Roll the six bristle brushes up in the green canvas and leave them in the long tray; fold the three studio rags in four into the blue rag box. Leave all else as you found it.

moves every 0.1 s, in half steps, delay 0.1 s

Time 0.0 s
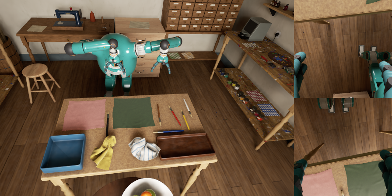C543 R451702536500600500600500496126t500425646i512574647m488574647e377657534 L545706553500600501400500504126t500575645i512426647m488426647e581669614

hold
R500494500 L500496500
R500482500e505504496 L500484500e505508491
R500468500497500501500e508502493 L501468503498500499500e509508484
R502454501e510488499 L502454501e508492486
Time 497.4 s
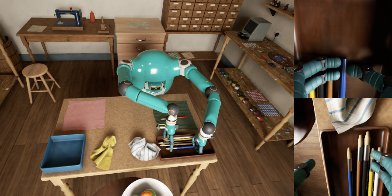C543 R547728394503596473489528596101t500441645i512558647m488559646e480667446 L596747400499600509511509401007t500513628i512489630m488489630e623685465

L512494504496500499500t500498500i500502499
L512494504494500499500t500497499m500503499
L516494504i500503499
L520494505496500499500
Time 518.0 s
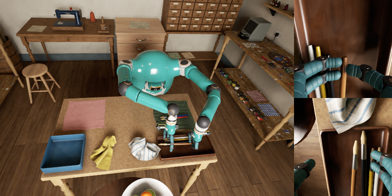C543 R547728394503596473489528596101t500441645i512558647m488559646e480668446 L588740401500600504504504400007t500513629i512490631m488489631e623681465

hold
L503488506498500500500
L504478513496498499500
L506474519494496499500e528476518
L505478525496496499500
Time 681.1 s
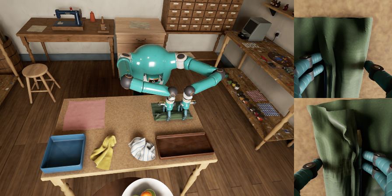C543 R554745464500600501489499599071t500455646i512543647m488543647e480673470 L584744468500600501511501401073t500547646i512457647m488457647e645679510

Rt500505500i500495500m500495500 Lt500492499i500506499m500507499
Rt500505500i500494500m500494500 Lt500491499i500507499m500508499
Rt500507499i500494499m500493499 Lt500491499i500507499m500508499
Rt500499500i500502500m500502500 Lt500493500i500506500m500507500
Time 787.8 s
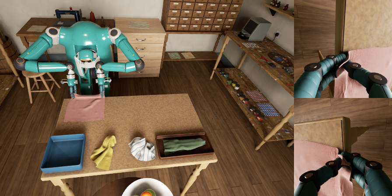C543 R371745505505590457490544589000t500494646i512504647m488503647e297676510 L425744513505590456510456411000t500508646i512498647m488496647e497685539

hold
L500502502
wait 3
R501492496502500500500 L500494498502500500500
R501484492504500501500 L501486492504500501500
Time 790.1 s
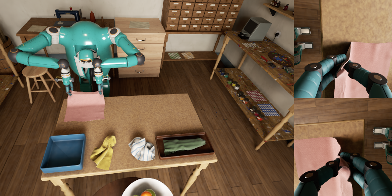C543 R372726492501599484489516598000t500494646i512503647m488503647e297659508 L427725500502599484511484402000t500508646i512498647m488496647e497669534

R501494494 L499494496
L500498498
hold
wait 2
L500500500502500500500 B501500500
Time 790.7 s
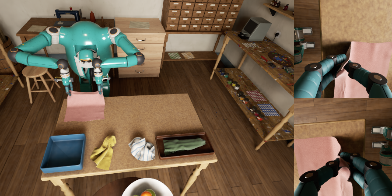C543 R372725491502599486489514598000t500494646i512503647m488503647e297658508 L427724499502599486511486402000t500508646i512498647m488496647e496668533

B511500500
R500500500 L500500500 B527500500
R501502492502500500500 B540499501
B545499501
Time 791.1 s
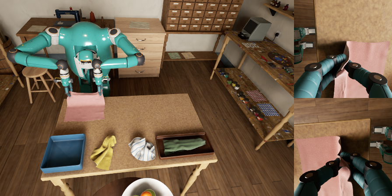C543 R373724485502599485489515598000t500494646i512503647m488503647e297658503 L427724493501599486511486402000t500508646i512498647m488496647e497668528

B539499500
B525500500
R499496510
hold
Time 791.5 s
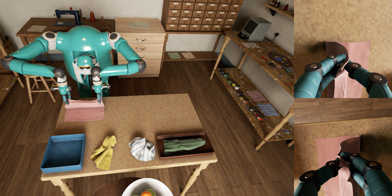C543 R375725468502599487489513598000t500494646i512503647m488503647e299658486 L429725476501599487511487402000t500508646i512498647m488496647e499668512

hold
hold
hold
hold
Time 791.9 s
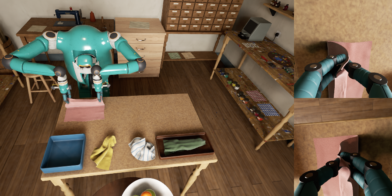C543 R375725470502599486489514598000t500494646i512503647m488503647e299658487 L429724478501599486511486402000t500508646i512498647m488496647e499668512

hold
hold
hold
hold
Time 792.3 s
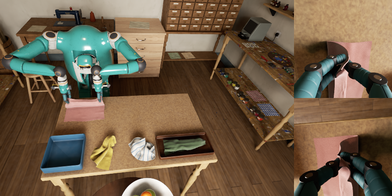C543 R375725470502599486489514598000t500494646i512503647m488503647e299658487 L429724478501599486511486402000t500508646i512498647m488496647e499668512

hold
hold
R501502496506500501500 L501502496506500501500
R499504490512500502500 L501504490512500502500
R500506486518500503500 L502506486518500503500
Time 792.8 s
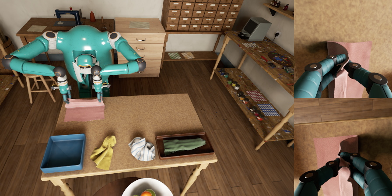C543 R375725470502599488489512599000t500494646i512503647m488503647e300659486 L429725478501599488511488401000t500508646i512498647m488496647e499668512

R500506484520500503500 L502506484520500503500
R500506484522500503500 L502508484522500503500
R501508482524500503500 L503508482524500503500
R501508482524500503500 L503510482524500503500
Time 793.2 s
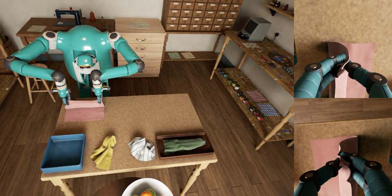C543 R375726467500600502489498599000t500494646i512503647m488503647e303660485 L430726475499600503512503401000t500508646i512498647m488496647e496669510

R501510482524500503500 L503510482522500503500
R503510482522500503500 L503510482522502503500
R503510482522500503500 L503510482522502503500
R503512482520500503500 L502514484522500501500
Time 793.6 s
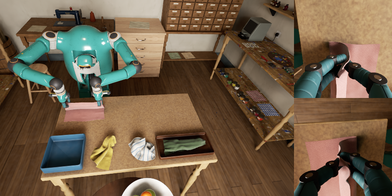C543 R375729463497597522489477597000t500494646i512503647m488503647e310663483 L430728471497597522511522403000t500508646i512498647m488496647e489671506

R503514482520500501500 L502516484520500501500
R501516480520500501500 L503518482520500503500
R501516480520500503500 L503518480520500503500
R503518480520500505500 L503520482520500503500
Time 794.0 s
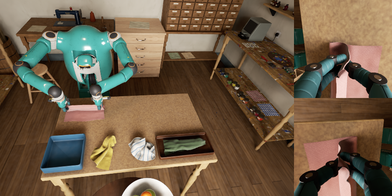C543 R375731460497593536489464593000t500494646i512503647m488503647e316666482 L431731468496593536510536407000t500508646i512498647m488496647e483672504

R503518480520500503500 L503520482520500501500
R503518480518500503500 L503520482518500501500
R502516484516500502500 L502516484516500502500
R502514488512500502500 L502514488512500502500
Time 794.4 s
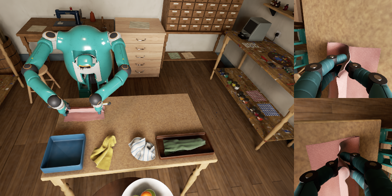C543 R376736456494586551490449585000t500494646i512503647m488502647e331670481 L431735464494586551510551414000t500508646i512499647m488496647e469675499

R501510490508500501500 L501510492508500501500
L501506496504500499500
R500502498
hold
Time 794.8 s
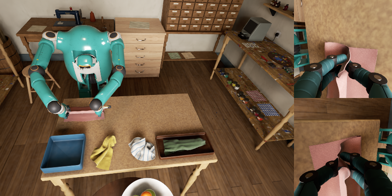C543 R376737455494583555491444583000t500494646i512503647m488502647e336672481 L431737463494583555510556417000t500508646i512499647m488496647e464675498

hold
hold
R500500500502500500500
hold
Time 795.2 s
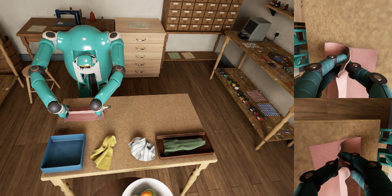C543 R376737455494583555491445583000t500494646i512503647m488502647e336672481 L431737463494583555510556417000t500508646i512499647m488496647e463675498

hold
R500504500 L500504500
R500510500 L500508498
R500514498498500500500 L501514496
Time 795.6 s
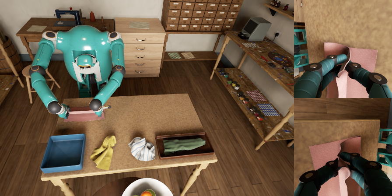C543 R376738455494583556491444582000t500494646i512503647m488502647e337672481 L431737463494583555510555417000t500508646i512499647m488496647e463675498

R498516498 L501516494498500500500
R498518498 L501518492
R501518496 L503518492498500500500
R501512496498500500500 L501514492496500499500
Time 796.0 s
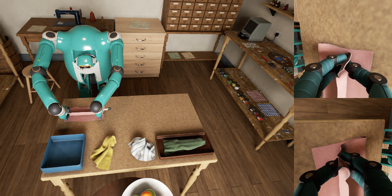C543 R376742454494583555491445583000t500494646i512503647m488502647e338674482 L431741461494584554510555417000t500508646i512499647m488496647e460677498

R501508496 L501510492t500477487
R501504496498500500500t500518490i500485492m500486493 L501506494496500499500t500480490i500513493m500516492
R501502496498500500500t500510495i500493496m500493497 L501502494496500499500t500488495i500506497m500508496
R501500494496500499500t500497499i500506499m500506499 L501500492496500499500t500502499i500493500m500496499
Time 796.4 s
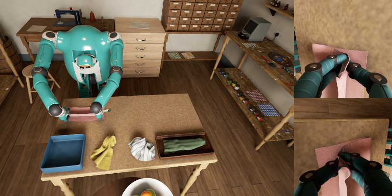C543 R376743454494584554490446583000t500494646i512503647m488503647e339674482 L431743460494585552510552415000t500508646i512499647m488496647e459677498

R501498494494500499500t500499500i500503500m500503500 L501498492496500499500t500500499i500496500m500499499
R501498494494500499500t500492500i500510500m500511500 L501498494494500499500t500507499i500489499m500492499
R499498494494500499500t500496500i500505500m500506500 L501498494494500499500t500502500i500495500m500496500
R501498494492500499500t500492500i500509500m500509500 L501498494494500499500t500507500i500491500m500491500
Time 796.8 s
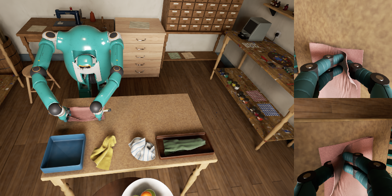C543 R376743452494586551490449585002t500490645i512509647m488509646e337674482 L432742458495587549510549414002t500511645i512492646m488492646e460676498

R501498492492500499500t500498500i500503500m500502500 L501498494492500499500t500502500i500497500m500497500
R501498494492500499500t500496500i500504500m500504500 L501498494492500499500t500505500i500496500m500495500
R501498494492502499500m500502500 L501498494494500499500t500502500m500498500
R501498492490502499500t500496500i500503500m500503500 L499498494492500501500t500504500i500496500m500497500
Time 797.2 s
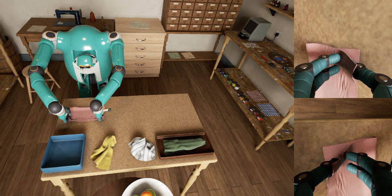C543 R376743450495589545490455589013t500485645i512514647m488514646e333672481 L432742457495590544510544411013t500516645i512486646m488486646e464675499

R501500492490500499500t500498500 L501498492492500499500t500502500i500498500
R501500492490500499500t500497500i500503500m500503500 L503500492492500499500t500503500i500497500m500497500
R501500494490500499500 L499500492490500499500
R501500492488500498500t500497500i500503500m500503500 L501500492488500498500t500503500i500497500m500497500
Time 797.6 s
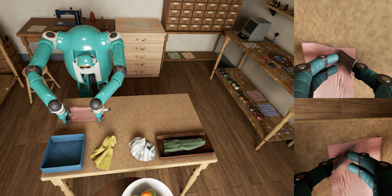C543 R376743449496592539490461592018t500482645i512517647m488517646e331671481 L432742455496592539510539409018t500518645i512483646m488483646e466675499

R499500492486500498500 L501500490486500498500t500502500
R499500492484500498500t500497500i500503500m500503500 L501500490484500498500t500503500i500497500m500497500
R499502492484500498500t500498500 L501500492484500498500
R501502492484500498500t500497500i500503500m500503500 L501500492484500498500t500503500i500497500m500497500
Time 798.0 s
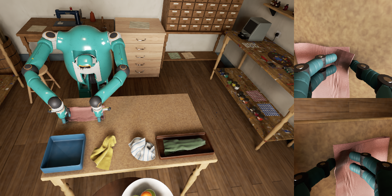C543 R376743446497596527489473596025t500479645i512520647m488520646e325670481 L432742453497596527511527404024t500521645i512480647m488480646e472674500

R501500492484500498500t500498500 L503500490484500498500
R501500492484500498500t500498500i500503500m500503500 L501500490484500500500t500502500i500497500m500497500
R499502490484500498500t500498500 L501500490484498500500
R501502490486500498500t500498500i500502500m500503500 L501502490486500498500t500502500i500497500m500497500
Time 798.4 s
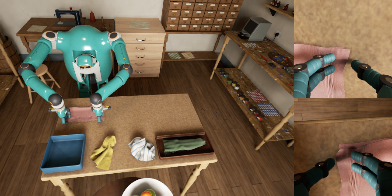C543 R377743444498599517489483598029t500477645i512523647m488523646e321669481 L433742451498599517511517402029t500523645i512478647m488478646e476674501

R499500490488500498500t500498500m500502500 L501502490486500498500i500498500m500498500
R501500490490500499500i500502500 L499500490488500498500t500502500
R499502490490500499500t500498500m500501500 L501500492490500499500t500502500i500499500m500499500
R499502490490500501500 L501500490492500499500i500499500m500499500
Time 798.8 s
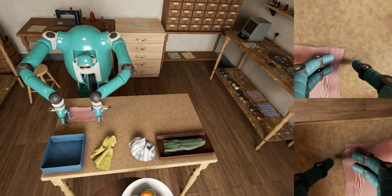C543 R377743442500600508489492599033t500474645i512524647m488525646e319668482 L433743448499600508511508401033t500525645i512475647m488475647e479673502

R499502490492500501500i500501500m500501500 L501500490492500499500m500499500
R499500490492500499500 L502500488492500499500t500501500i500499500m500499500
R499500490492500499500t500499500i500501500m500501500 L502500488492500499500t500501500i500499500m500499500
R499500490494500499500m500501500 L501500490492500499500i500499500m500499500
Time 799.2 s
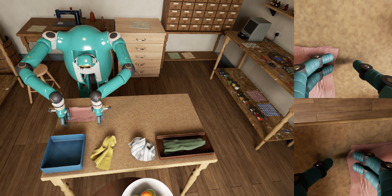C543 R376743439500600501489499599036t500473645i512526647m488526646e317667482 L433743446500600501511501401036t500527645i512474647m488474647e480673503

R499500490494500499500 L501500490492500499500
R500496488492500499500 L501496490494500499500
R500490488492500499500 L502490488494500499500
R499484490494500499500 L502484488494500499500
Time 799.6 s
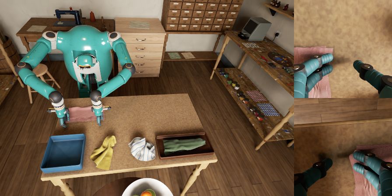C543 R376742437500600495489505599037t500472645i512526647m488526647e317667482 L433742443501600496511496401037t500527645i512474647m488474647e481672503

R501482490494500499500 L501482490494500499500
R501486494 L501488494
hold
hold
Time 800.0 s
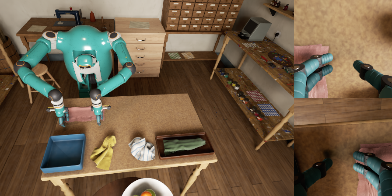C543 R377740435501600493489507599037t500472645i512526647m488526647e316665482 L434739442501600493511493401037t500527645i512474647m488474647e481671503

hold
E489501
E463502
E428505
E397506
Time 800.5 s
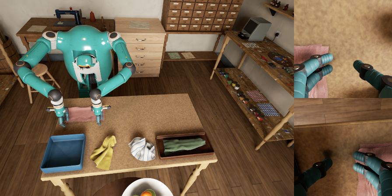C543 R377740435501600493489507599037t500472645i512526647m488526647e316665482 L434739442501600493511493401037t500527645i512474647m488474647e481671503

E378508
E376508
E390507
E420505
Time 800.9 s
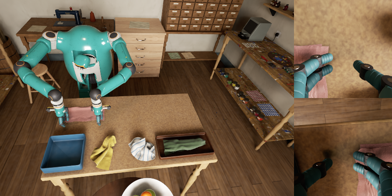C543 R376740435501600493489507599037t500472645i512526647m488526647e316665482 L434739442501600493511493401037t500527645i512474647m488474647e481671503

hold
hold
hold
hold
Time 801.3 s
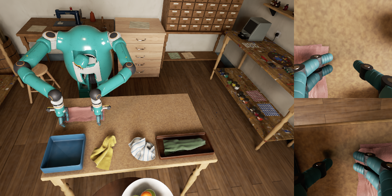C543 R376740435501600493489507599037t500472645i512526647m488526647e316665482 L434739442501600493511493401037t500527645i512474647m488474647e481671503

hold
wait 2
R500486500 L500484500
R500472500 L500470500
R500464500 L500462500
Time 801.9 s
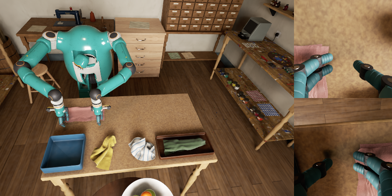C543 R376739435501600493489507599037t500472645i512526647m488526647e316665482 L434738442501600493511493401037t500527645i512474647m488474647e481670502

R500466500t500498500i500503500m500502500 L500468500t500503500i500497500m500497500
R501472502 L498474501
R504478505t500496500i500504500m500504500 L495478504498500501500t500504500i500496500m500496500
R509482508500500497500 L493482508
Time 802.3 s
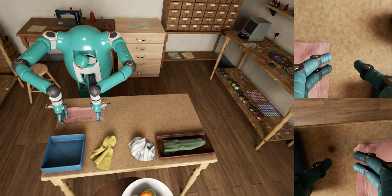C543 R377732435501600493489507599040t500471645i512528647m488527647e315661482 L433731442501600493511493401040t500529646i512472647m488472647e482667502

R513480510499500496500t500496500i500503500m500504500 L492482509500498503500t500504500i500496500m500496500
R515484513499500496500t500497500i500503500m500503500 L489484511499500506500
R519484518499498496500t500496500i500504500m500504500 L485484514t500504500i500496500m500496500
R520486520499498496500i500504500m500504500 L484486515498500504500t500503500i500497500m500497500
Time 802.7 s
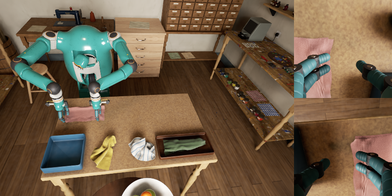C543 R380727438503600492489508599048t500467645i512532647m488532647e314659482 L431727444498600492511492401049t500533646i512468647m488468647e484665503

R521486521501498494500t500496500i500504500m500504500 L482486516498498504500t500504500i500496500m500496500
R523488523501498494500t500496500i500504500m500504500 L482488519499498506500i500496500m500496500
R524488525501500494500t500496500i500504500m500504500 L481490517498500507500t500504500i500496500m500496500
R525488523501500494500t500496500i500504500m500504500 L481490517498500507500t500504500i500496500m500496500
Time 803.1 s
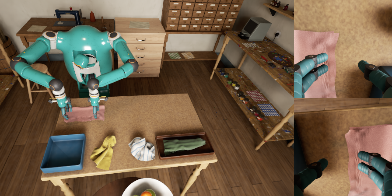C543 R384725442507599492488509599055t500463645i512535647m488535647e314658482 L428724447496599491512491401055t500537645i512465647m488465647e486664504

R524490522500498493500t500496500i500504500m500504500 L482490519499500506500t500504500i500496500m500496500
R523492523i500504500m500504500 L482490519499500506500t500504500i500496500m500496500
R519492521499500496500t500496500i500504500m500504500 L482492516498500504500t500504500i500496500m500496500
R519492518499498496500i500504500m500504500 L485492514498500504500i500496500m500496500
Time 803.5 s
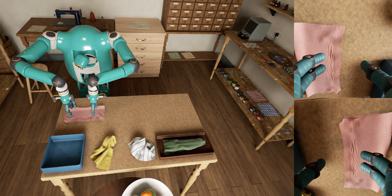C543 R390722447511599492488509599064t500459645i512540647m488540647e314658482 L424722451491599489513490401064t500541645i512460647m488460647e488665505

R518494517499498496500t500496500i500504500m500504500 L487492513498500504500t500504500i500496500m500496500
R515494513t500496500i500504500m500504500 L490494510i500496500m500496500
R510494510500500497500t500497500 L490496507500500503500t500503500
hold
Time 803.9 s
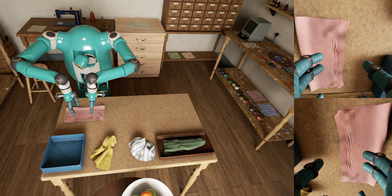C543 R393721451514599491487511599072t500455645i512544647m488544647e315658481 L421721454489599488513489401072t500545645i512456647m488456647e489665505

R501500502 L498500501
hold
hold
E508499
E531498
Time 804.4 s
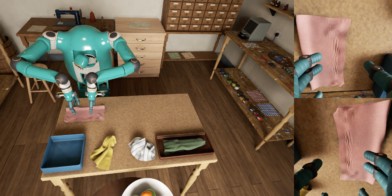C543 R394720451515599492487510599075t500454645i512545647m488545647e315658481 L420721455488599488513490401075t500547645i512455647m488455647e489665505

E564496
E597494
E620493
E626492
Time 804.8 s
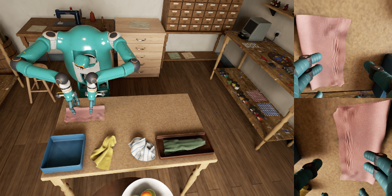C543 R394720451515599492487510599075t500454645i512545647m488545647e315658481 L420721455488599488513490401075t500547645i512455647m488455647e489665505

E614493
E586494
E551497
hold
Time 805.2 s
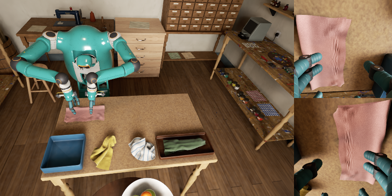C543 R394720451515599492487510599075t500454645i512545647m488545647e315658481 L420721455488599488513490401075t500547645i512455647m488455647e489665505

hold
hold
hold
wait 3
B499498502
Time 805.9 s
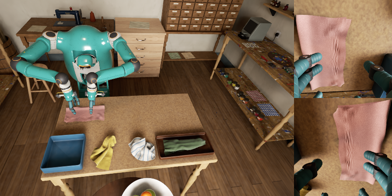C543 R394720451515599492487510599075t500454645i512545647m488545647e315658481 L420721455488599488513490401075t500547645i512455647m488455647e489665505

B499495504
B498492507
B497490510
B496487513
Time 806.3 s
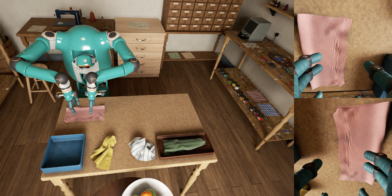C543 R394720452515599492486510598075t500454645i512545647m488545647e314658481 L419721455488599488515490402075t500547645i512455647m488455647e488665506

B496484515
B496481517
B495478520
B494476522
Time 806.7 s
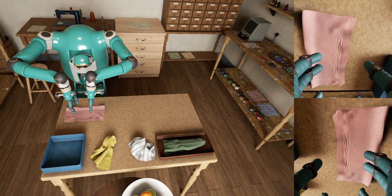C543 R392720453515599492481510598075t500454645i512545647m488545647e311658478 L418721458488598487519490402075t500547645i512455647m488455647e484665512

B494474524
B493472526
B493470528
B493468530
